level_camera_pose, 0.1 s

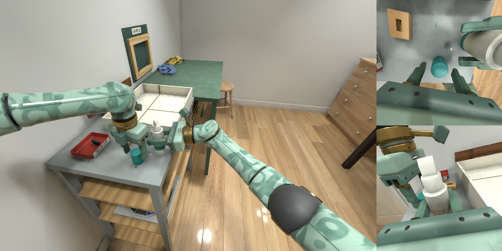R -129 371 418, -98 19 11, 11 -1 99, 39. L -182 394 367, 0 100 0, 92 0 -39, 63. Base. Camera 442, 0 60 80, 100 0 0
R468593354402519511511499599039 L454598342500600500592500461063 B500500500

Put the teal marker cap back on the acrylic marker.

R468593354402519511511499599024 L454602342501600500592500462063
